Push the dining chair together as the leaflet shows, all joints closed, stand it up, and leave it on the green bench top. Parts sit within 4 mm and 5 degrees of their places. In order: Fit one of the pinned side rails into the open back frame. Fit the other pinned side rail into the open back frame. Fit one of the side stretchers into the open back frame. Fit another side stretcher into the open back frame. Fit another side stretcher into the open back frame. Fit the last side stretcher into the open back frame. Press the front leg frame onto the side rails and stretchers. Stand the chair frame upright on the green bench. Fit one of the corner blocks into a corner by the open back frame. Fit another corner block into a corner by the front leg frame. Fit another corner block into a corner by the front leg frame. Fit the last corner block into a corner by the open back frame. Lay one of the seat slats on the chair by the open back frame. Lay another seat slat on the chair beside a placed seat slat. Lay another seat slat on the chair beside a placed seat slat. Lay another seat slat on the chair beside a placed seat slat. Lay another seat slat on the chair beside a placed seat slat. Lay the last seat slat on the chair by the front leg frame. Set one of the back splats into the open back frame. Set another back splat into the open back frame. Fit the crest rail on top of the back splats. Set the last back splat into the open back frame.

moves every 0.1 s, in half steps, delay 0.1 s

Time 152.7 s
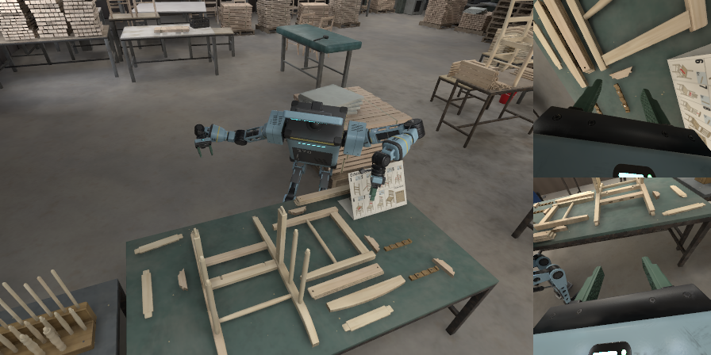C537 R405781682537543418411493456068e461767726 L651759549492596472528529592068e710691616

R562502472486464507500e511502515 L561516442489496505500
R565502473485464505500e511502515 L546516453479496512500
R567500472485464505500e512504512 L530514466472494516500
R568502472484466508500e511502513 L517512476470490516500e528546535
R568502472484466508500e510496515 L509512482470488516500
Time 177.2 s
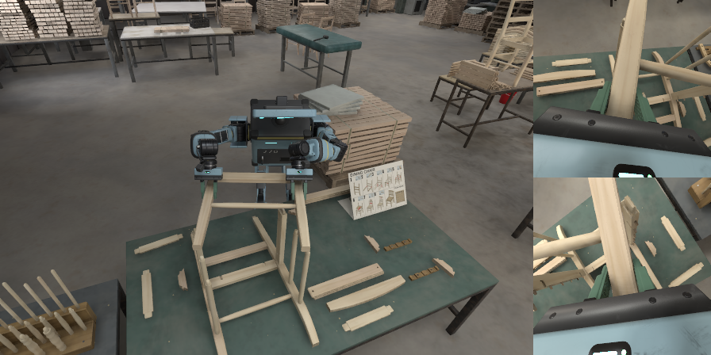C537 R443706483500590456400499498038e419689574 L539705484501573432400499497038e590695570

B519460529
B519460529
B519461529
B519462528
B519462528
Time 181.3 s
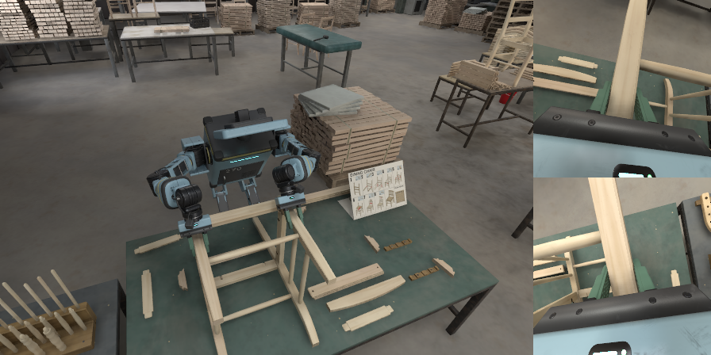C537 R445715422515590458407500464038e391695500 L535713455524573436407500464038e557699553

L500494504
R502494504
hold
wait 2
R499498503 L498500501
R499502503 L500504500
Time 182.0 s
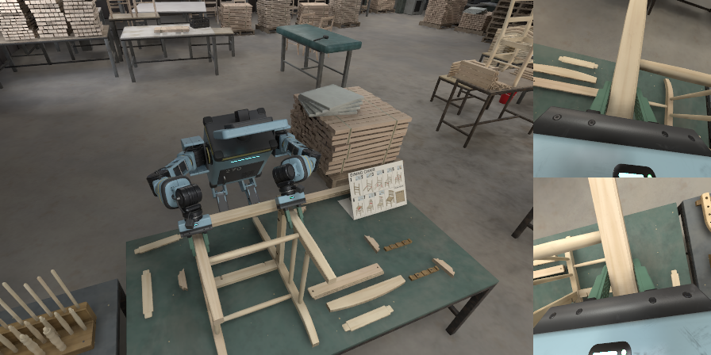C537 R445715422515590458407500464038e391695500 L535713455524573436407500464038e558699553

R500506500 L500506500
R500506500 L501506502
R501506502 L499508503
R499506503 L499508503
R499506503 L500508500
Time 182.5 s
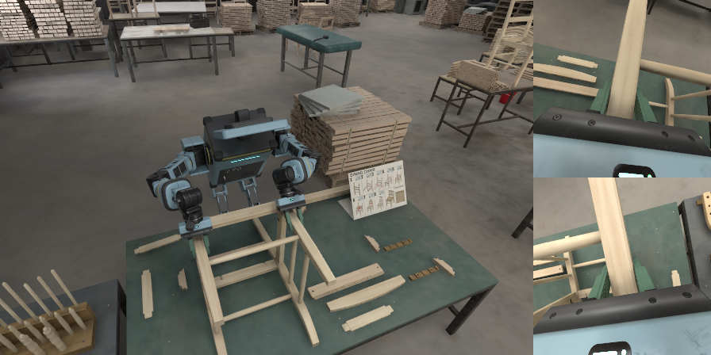C537 R445718422515590458407500464038e390696500 L535716455524573436407500464038e558701553

R499506503 L500506500
R501506502 L499508503
R501506502 L499508503
R501506502 L501508502
R501506502 L501506502
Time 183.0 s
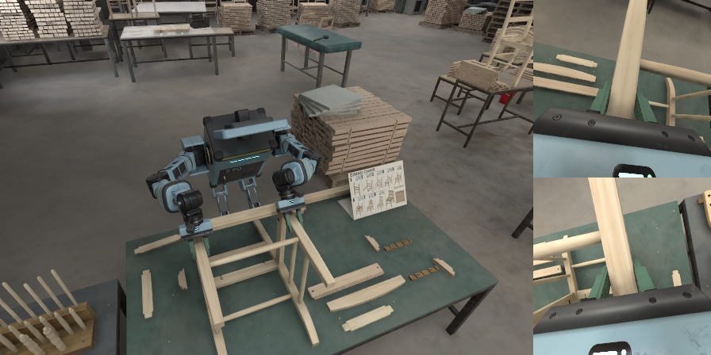C537 R445721422515590458407499464038e390698500 L535719455524573436407499464038e559702553

R499506503 L499506503
R499506503 L499508503
R501504502 L501506502
hold
hold
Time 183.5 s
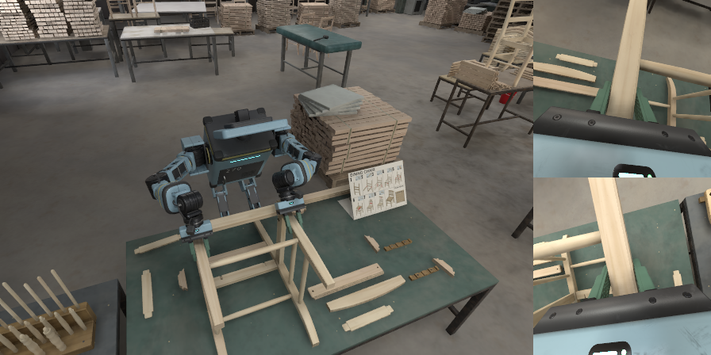C537 R445722422516589458407500464038e389699500 L535720455525573436407500464038e559703553

R500506500 L500508500
R500510500 L500512500
R500516500 L500516500
R500518500 L500520500
R500518500
R501518502
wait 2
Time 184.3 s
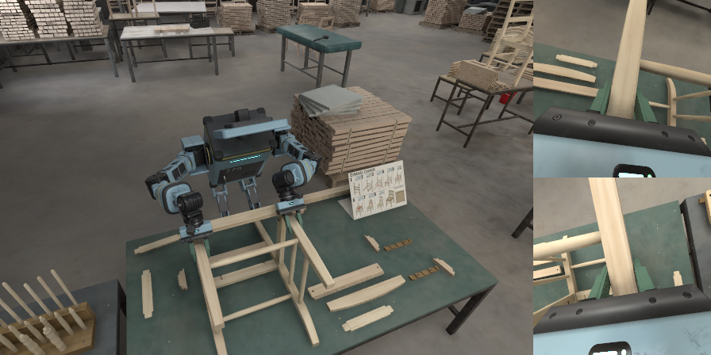C537 R445722422516589458407500464038e389699500 L535720455525572435407500464038e559704553

R500518500503500501524 L500518500503500501524
R501514502 L500514500
R502506499 L502504499
R500490500 L502494499
R498484505 L499486507
R496476511e494482505 L494480516
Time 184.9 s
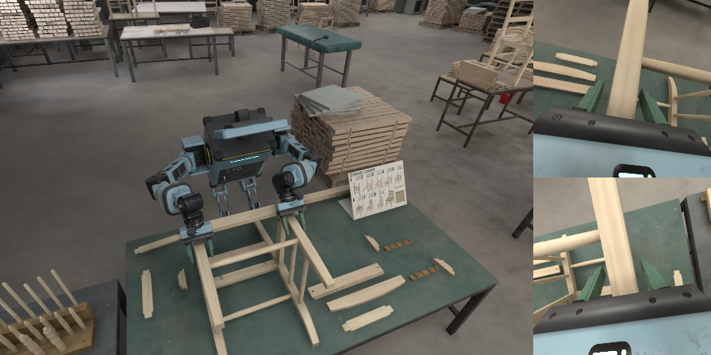C537 R445723423515590459407500464062e389699500 L535721455525573436407500464062e560704553

R493462517 L491470527
R491450522 L483460535
R491444527 L483452539
R490450525 L487458537
R493468517 L492474524
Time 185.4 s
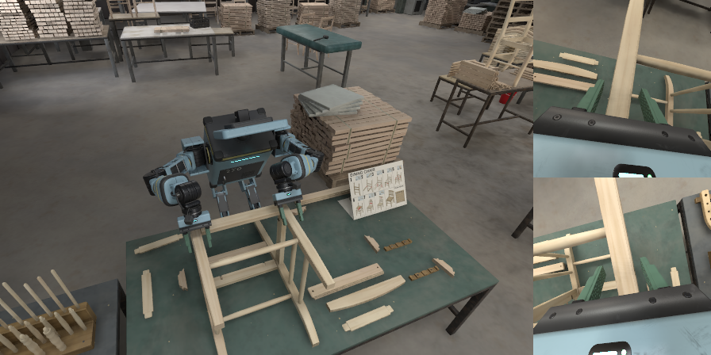C537 R444711428516590458407500464062e386693502 L532712464525573436407500464062e563699556

hold
hold
hold
L500500500
hold
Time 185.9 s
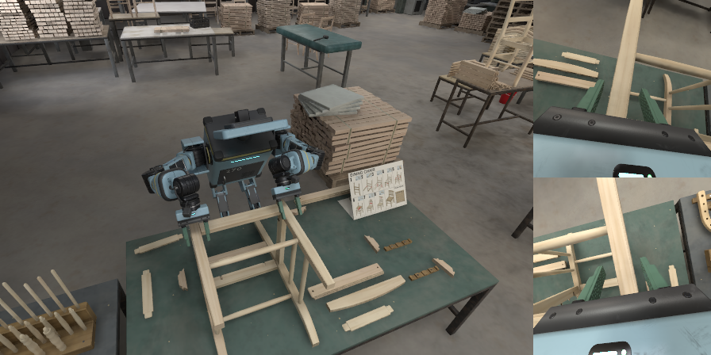C537 R443709429515590459407500464062e386693502 L531709465525573436407500464062e563698556

R500494500e505504497 L500494500e502494499
R500478500e514510491 L500478500e499482503
R500460500498500501500e520504490 L498460501e495468504
R500450500e523490493 L498450501498500501500e495456504
R500452500e524484495 L500452500e495454504
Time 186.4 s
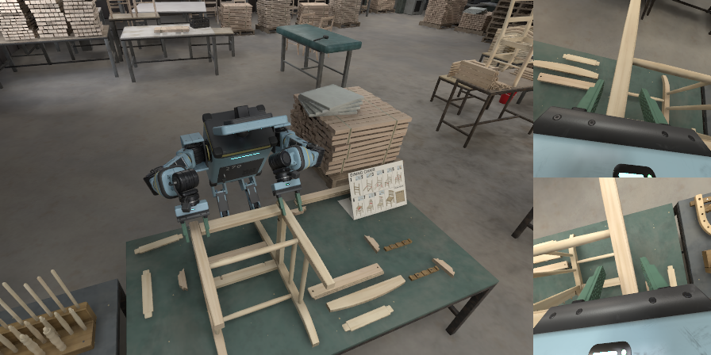C537 R443701429516589458407499464062e390692501 L531701466524573436407499464062e562692556

R500460500e523484498 L502460499e495458504
R499478498e519494498 L500478500e496474502
R501496497e514508498 L500496500502500499500
Re508510498 Le499502498
L501502497
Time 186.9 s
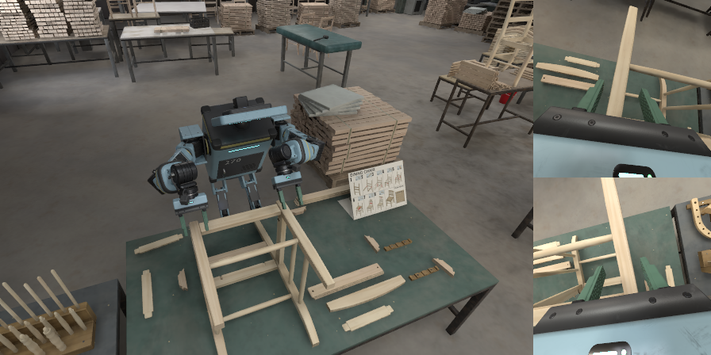C537 R443696429515590458407499464062e394692500 L531696466524573436407500464062e561686557

hold
hold
hold
B497497500
R500500500 B493492499
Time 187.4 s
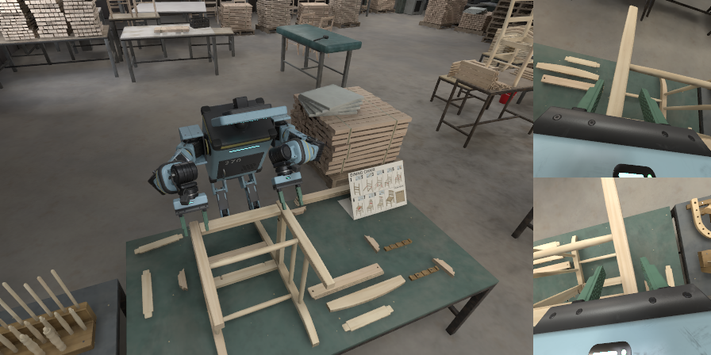C537 R443695429515590458407499464062e394692500 L531696465524573436407499464062e560686557

B488487498
B483482498
B479477498
B475473497
R498500501502500499500 B472470496
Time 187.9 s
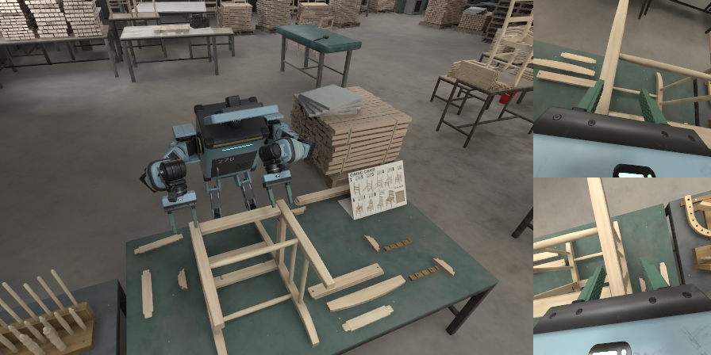C537 R428695434515589458406499465062e380692505 L517696470524573436406499465062e546686561

R498500501 B470467496
B468465496
B466464496
B465463496
L499498503 B466463496
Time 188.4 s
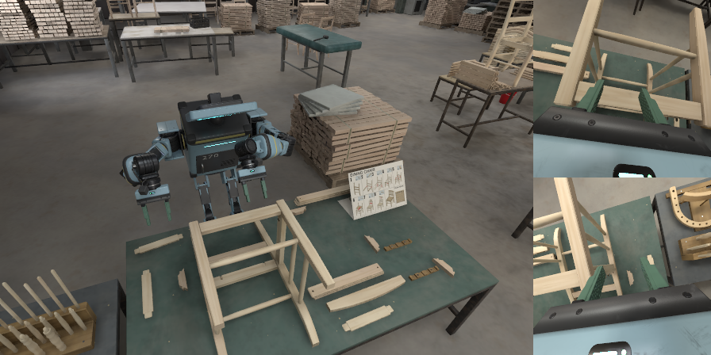C537 R401695444514590458406500467062e354691516 L490696478523573436406500466062e521686569

B467464496
B469465496
B470468497
B473471497
B477475497
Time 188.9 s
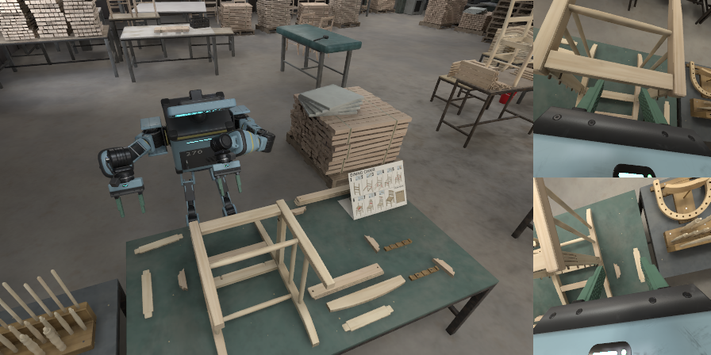C537 R375695453514590458405500468062e330691525 L465696486522573435406500467062e498686576

B481479497
B485483498
B489488499
B494494500
hold
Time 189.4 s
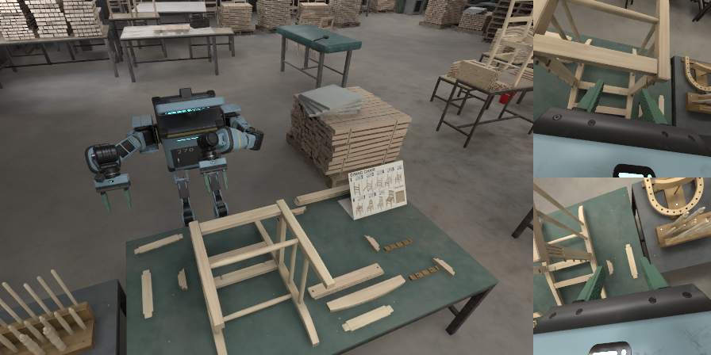C537 R363695457514590458405500468062e319691530 L453696490522573435405500468062e487686580

hold
hold
hold
hold
hold
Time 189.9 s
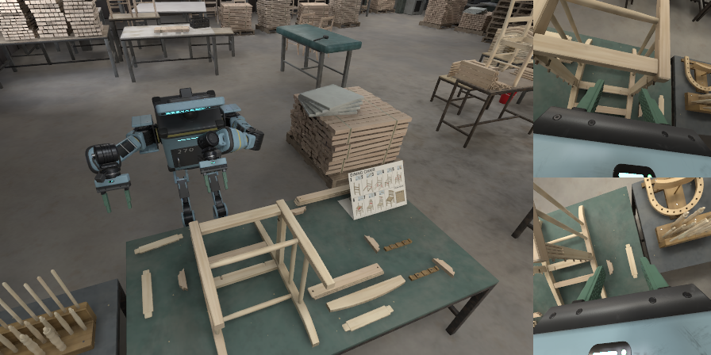C537 R364695457514590458405500468062e319691530 L454696490522573435405500468062e487686580

hold
R513522498497508508500e502500499 L522492514495506509500
R523546498496516515500e508506498 L542482528490514516500
R530562499494518520500e517514494 L556478538486518522500
R529570500491520522500 L555480540486518522500
